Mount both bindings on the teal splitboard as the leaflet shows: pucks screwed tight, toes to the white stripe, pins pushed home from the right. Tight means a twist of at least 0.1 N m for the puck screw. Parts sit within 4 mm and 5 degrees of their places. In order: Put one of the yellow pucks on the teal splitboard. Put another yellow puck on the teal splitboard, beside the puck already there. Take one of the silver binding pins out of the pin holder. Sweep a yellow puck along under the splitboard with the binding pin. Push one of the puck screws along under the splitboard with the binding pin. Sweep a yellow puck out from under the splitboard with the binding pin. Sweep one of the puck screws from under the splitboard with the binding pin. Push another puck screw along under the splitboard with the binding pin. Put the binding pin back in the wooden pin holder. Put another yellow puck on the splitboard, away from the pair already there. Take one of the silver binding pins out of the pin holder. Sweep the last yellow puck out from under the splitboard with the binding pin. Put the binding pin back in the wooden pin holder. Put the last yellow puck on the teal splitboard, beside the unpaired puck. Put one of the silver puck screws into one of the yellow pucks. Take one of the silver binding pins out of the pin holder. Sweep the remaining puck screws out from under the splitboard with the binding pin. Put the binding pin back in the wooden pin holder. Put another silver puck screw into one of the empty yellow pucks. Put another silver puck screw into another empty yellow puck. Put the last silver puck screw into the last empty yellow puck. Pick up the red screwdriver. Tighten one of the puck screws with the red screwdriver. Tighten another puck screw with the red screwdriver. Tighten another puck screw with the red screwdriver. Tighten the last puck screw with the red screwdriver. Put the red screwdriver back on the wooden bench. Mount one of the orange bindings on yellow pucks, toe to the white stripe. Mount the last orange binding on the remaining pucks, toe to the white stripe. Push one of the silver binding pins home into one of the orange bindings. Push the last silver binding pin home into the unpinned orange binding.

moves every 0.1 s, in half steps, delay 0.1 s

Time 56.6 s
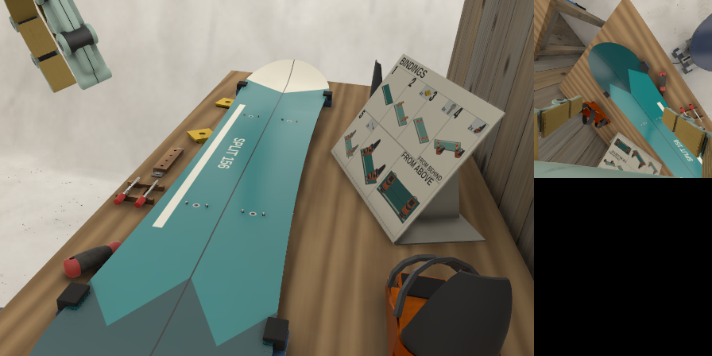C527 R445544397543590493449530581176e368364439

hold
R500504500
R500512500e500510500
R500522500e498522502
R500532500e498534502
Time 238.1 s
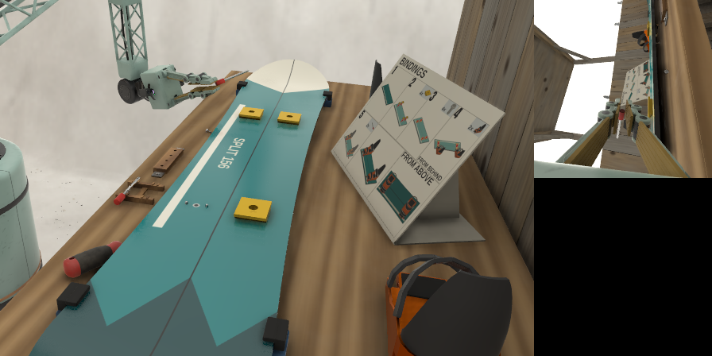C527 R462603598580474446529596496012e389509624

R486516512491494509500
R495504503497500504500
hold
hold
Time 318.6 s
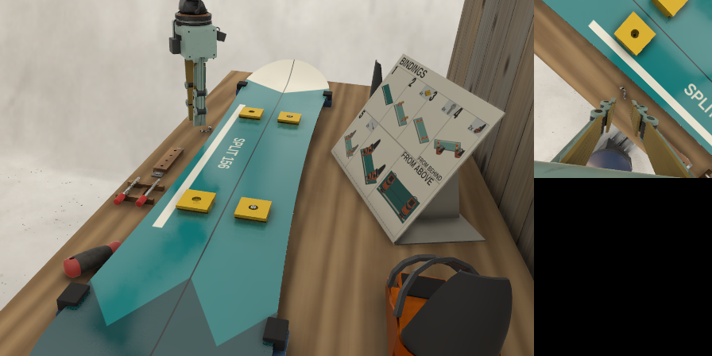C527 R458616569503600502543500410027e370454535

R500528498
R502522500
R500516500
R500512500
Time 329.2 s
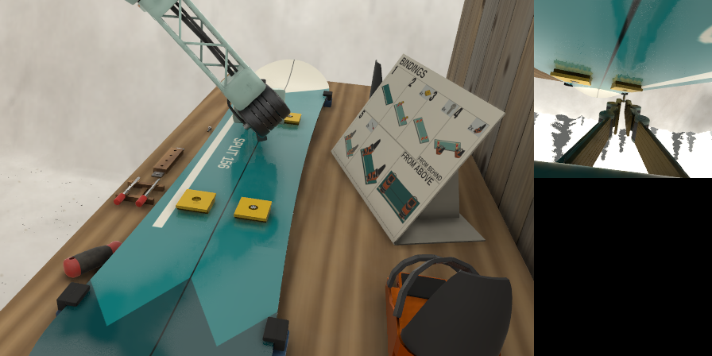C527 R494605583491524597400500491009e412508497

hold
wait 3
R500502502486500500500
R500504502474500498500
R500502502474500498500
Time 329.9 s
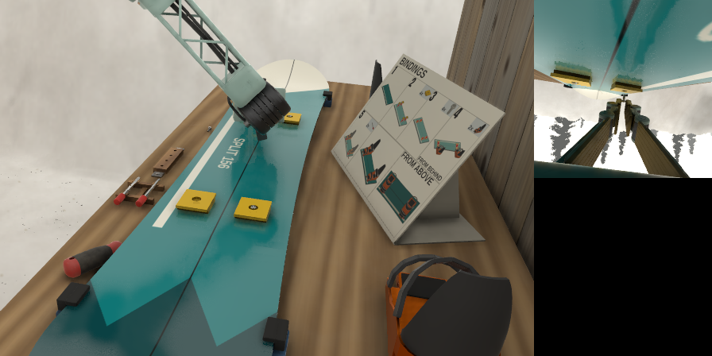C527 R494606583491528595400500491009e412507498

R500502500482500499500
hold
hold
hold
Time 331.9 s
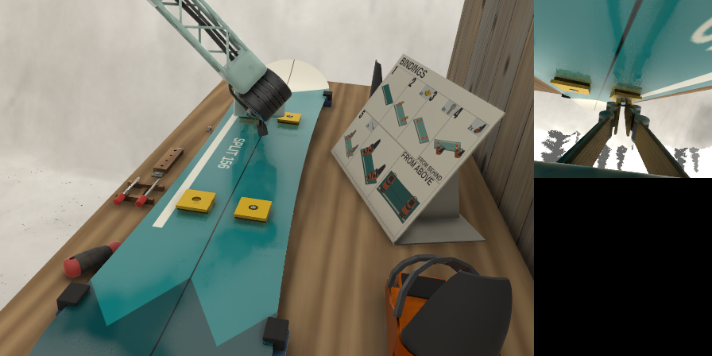C527 R495610583491538592400500491010e410503500

hold
hold
R500496498
R501474492
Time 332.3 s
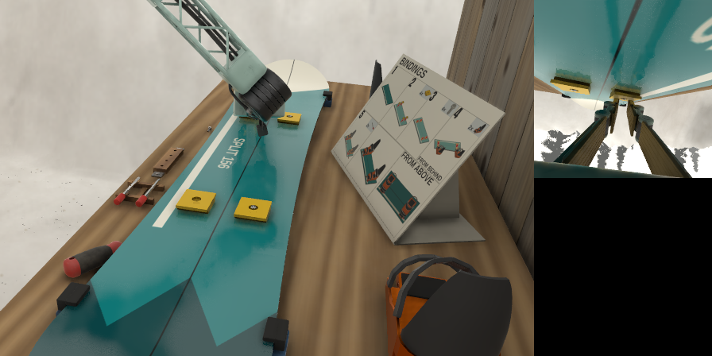C527 R495610583491538592400500491022e410503500

R499452484496502499524
R486456484480506499500
R471476489462510500500
R460494498449514500500
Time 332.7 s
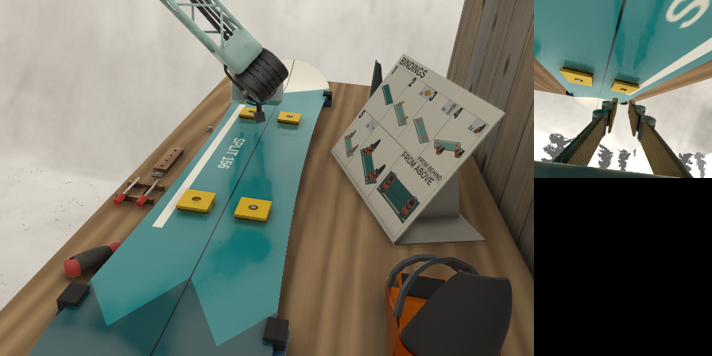C527 R493602580494546589400499494035e406494499

R456508499441518501500
R451516502437518500500
R451516502435518500500
R453514501437516500500
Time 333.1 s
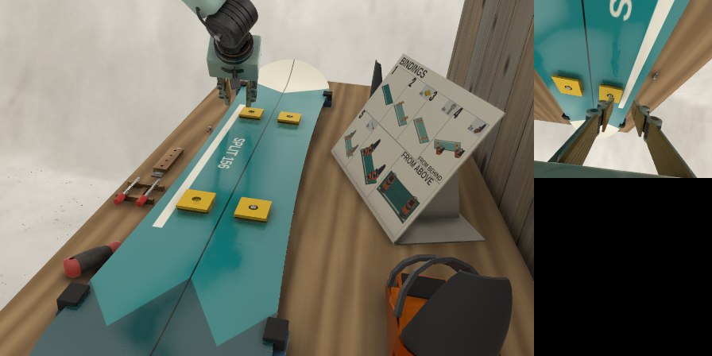C527 R483604580504575566400499508046e390470509

R459512502441516501500
R463512502445514501500
R465510503449514500500
R465512503451514500500
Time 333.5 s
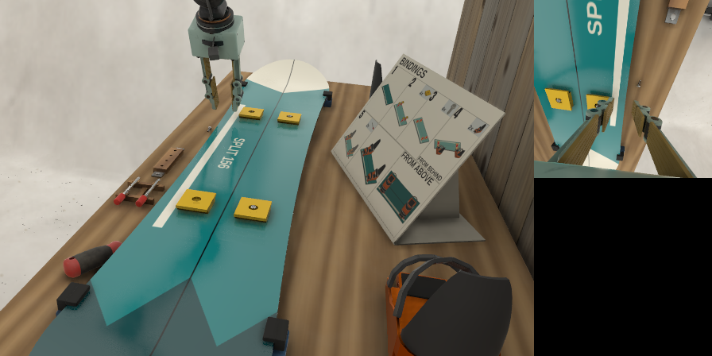C527 R475607580510594533402503519046e377457524

R465512503451512500500
R469512503453512501500
R477508502462510500500
R486506500476506500500
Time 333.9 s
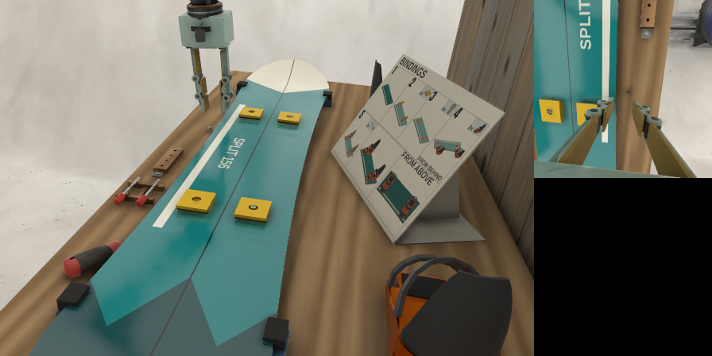C527 R468609580511599502404510526046e371456538

R492502499488504500500
hold
hold
hold
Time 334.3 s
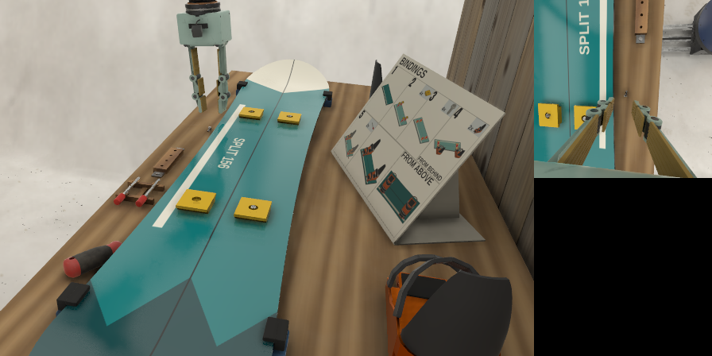C527 R467609580511599494405512528046e370458543

hold
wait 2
R500500500498500500472
hold
hold
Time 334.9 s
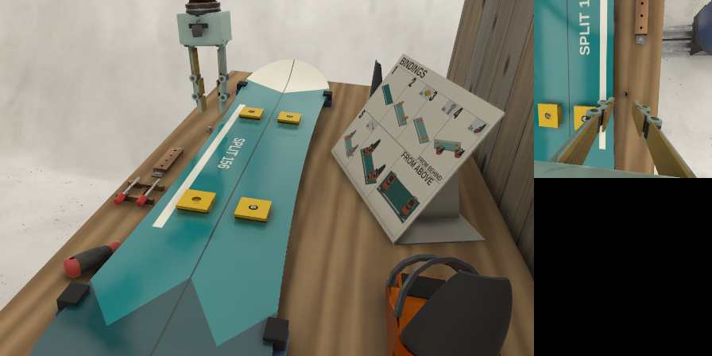C527 R467609580511599493405513527045e370458544

hold
hold
hold
R500506500
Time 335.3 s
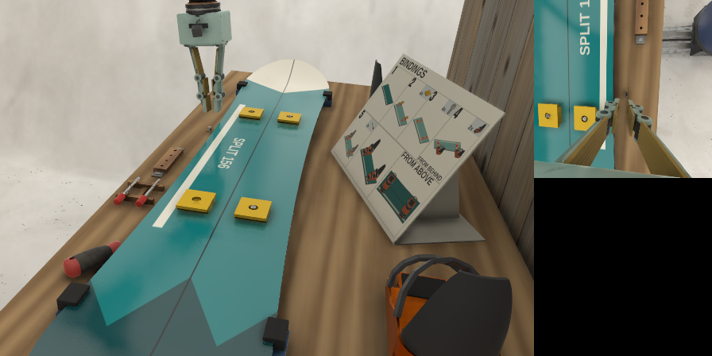C527 R467609580511599493405513527018e370458544

R500524500502502502500
R500542498502504502500
R502548498502506502500
R500540498
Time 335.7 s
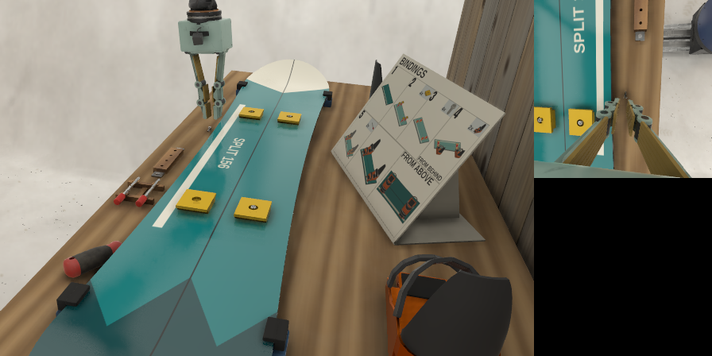C527 R467617580510599494405511530018e373462545

R500530498500502500500
R500520500
R500514500500500500500
R500512500
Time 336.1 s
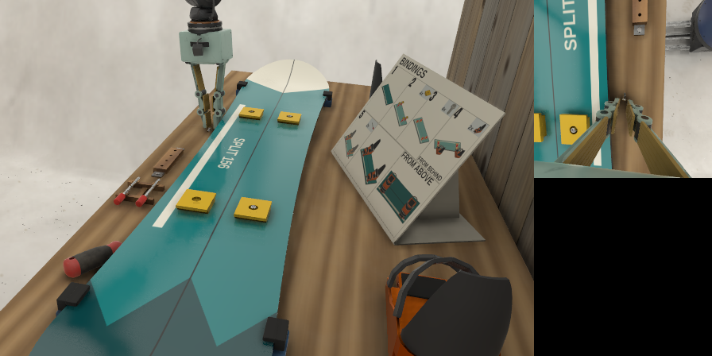C527 R467621580509599494406511531017e375464546

hold
hold
hold
R500506500500500500483
hold
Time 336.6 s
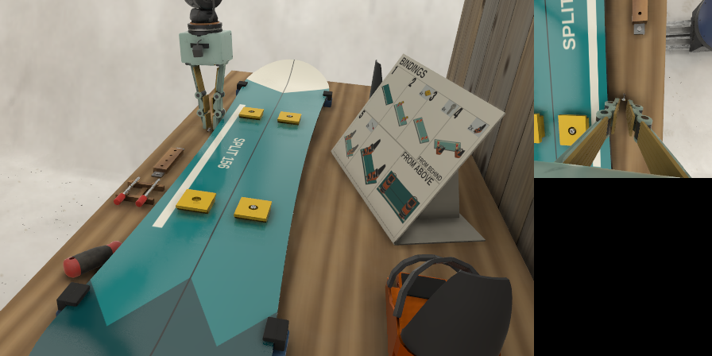C527 R467622580509599494405510531017e375465546

hold
R500504498
hold
hold
R500478498
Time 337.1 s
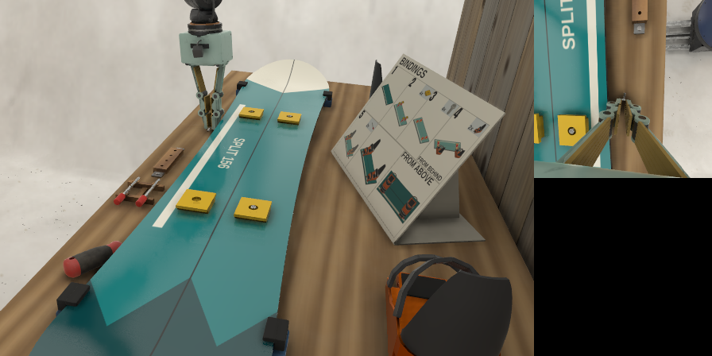C527 R467622580509599494406510531009e375465546

R501452494502504498500
R500440476513518496500
R501452454525532494500
R502466438533544493500
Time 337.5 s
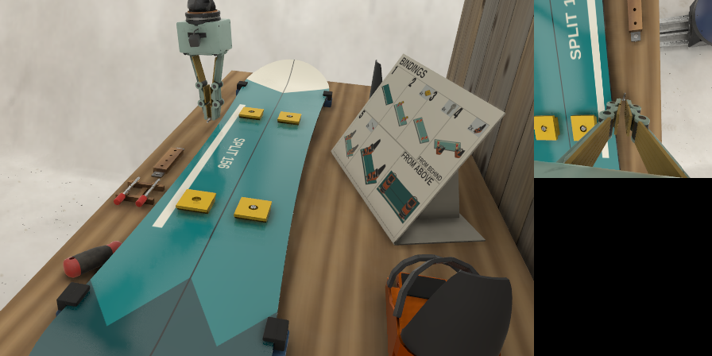C527 R467613576511599498409511540009e372459542

R503470432534550489500
R503476428532552489500
R503476428528554486500
R504476424525554486500
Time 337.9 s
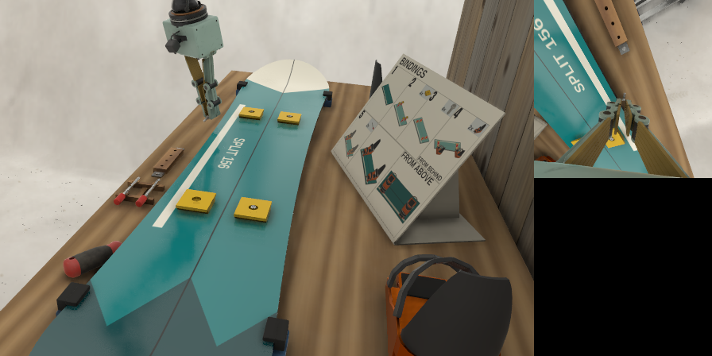C527 R468607562523596516430504572009e366447525

R503476419519552483500
R503478407510544475500
R504480399499534469500
R502484397491526470500
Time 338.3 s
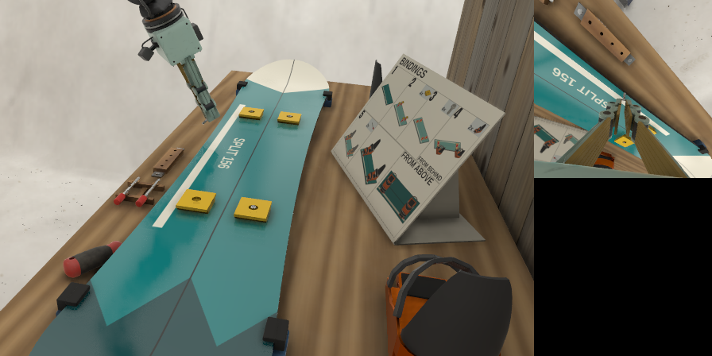C527 R469602544543588517460502591009e358438514

R500490401486520472500
R498502394489524470500
R502498399495538469500
R502500399498552473500
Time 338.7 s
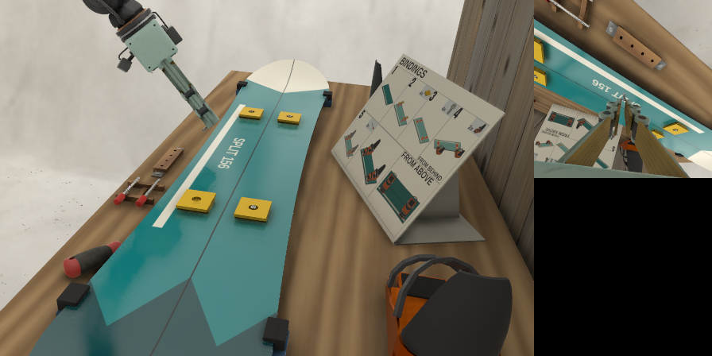C527 R469599523563577503478513597009e353434509

R503502401498558475500
R505502408498560475500
R504504412494562473500
R504506412490562472500
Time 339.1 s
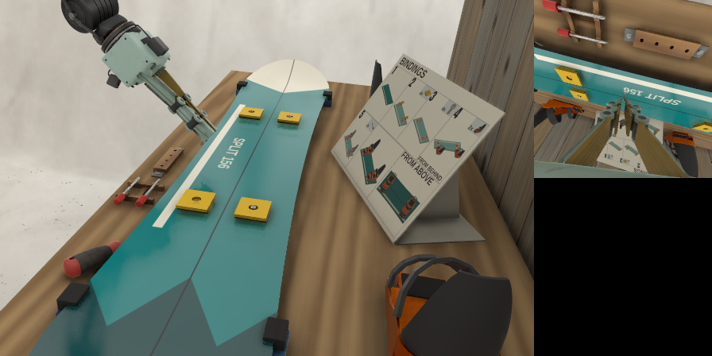C527 R470598502572565478520511597009e357436510

R506510414486560473500
R505512416484560473500
R505514420482560473500
R504514424480560473500
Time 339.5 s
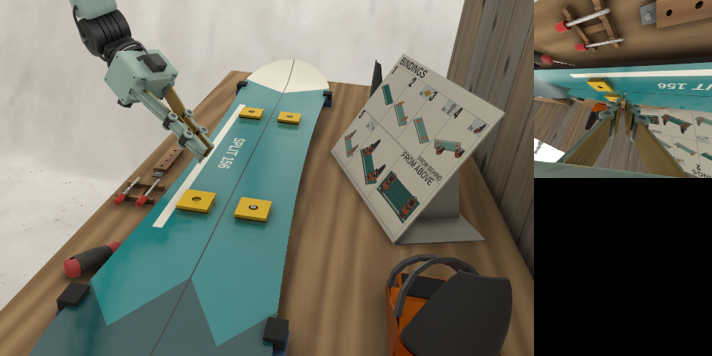C527 R470600482566550444560510579009e368447518

R506516426480558473500
R507518432480554473500
R505516444481548477500
R504514460485536481500
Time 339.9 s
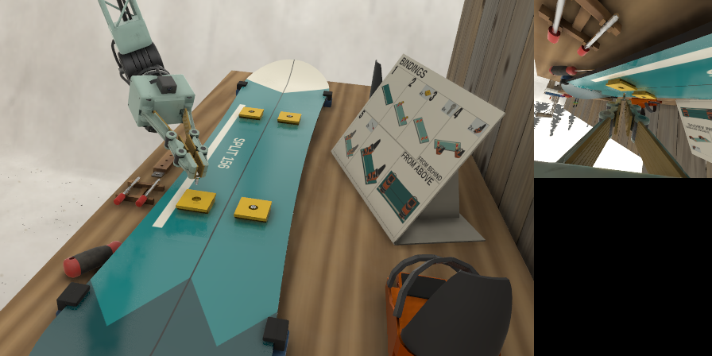C527 R470603466544532416588504548009e384466524

R503510478490520488500
R506506491495508493500
R504502499499502496500
hold
